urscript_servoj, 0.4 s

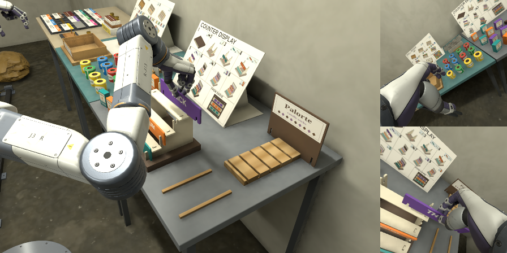R joints 67 74 -46 115 60 -90 53, 529 -404 239, 5 -1 -100, 93 -36 5, 0, tips 15 38 124, 24 53 126, 7 54 125, -10 43 56, -22 41 51. L joints 101 92 -79 114 97 -62 2, 482 395 273, 16 -7 -98, -91 37 -18, 76, tips 15 -1 125, 24 -92 125, 6 -92 125, -10 -40 66, -21 -39 59. Torso joints 651. Base. Camera -48 -876 664, 65 48 -59, 60 -80 0
servoj([1.1748, 1.2926, -0.7979, 1.9996, 1.0521, -1.5660, 0.9334]) # right
rq_move(254) # right
set_thumb([0.015, 0.038, 0.124]) # right
set_index([0.024, 0.053, 0.126]) # right
set_middle([0.007, 0.054, 0.125]) # right
set_ring([-0.010, 0.043, 0.056]) # right
set_little([-0.022, 0.041, 0.051]) # right
servoj([1.7558, 1.6015, -1.3830, 1.9962, 1.6953, -1.0884, 0.0423]) # left
rq_move(52) # left
set_thumb([0.015, -0.001, 0.125]) # left
set_index([0.024, -0.092, 0.125]) # left
set_middle([0.006, -0.092, 0.125]) # left
set_ring([-0.010, -0.040, 0.066]) # left
set_little([-0.021, -0.039, 0.059]) # left
set_torso([0.651])
set_base([0.000, 0.000, 0.0000])

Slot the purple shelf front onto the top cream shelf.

servoj([1.2030, 1.0424, -0.8636, 2.0262, 0.9037, -1.7164, 1.0964]) # right
rq_move(255) # right
set_thumb([0.016, 0.051, 0.120]) # right
set_index([0.022, 0.045, 0.123]) # right
set_middle([0.005, 0.049, 0.122]) # right
set_ring([-0.010, 0.044, 0.056]) # right
set_little([-0.021, 0.041, 0.051]) # right
servoj([1.7560, 1.6022, -1.3828, 1.9971, 1.6958, -1.0881, 0.0425]) # left
rq_move(53) # left
set_thumb([0.015, -0.001, 0.124]) # left
set_index([0.024, -0.093, 0.125]) # left
set_middle([0.006, -0.093, 0.125]) # left
set_base([0.000, 0.000, -0.0003])
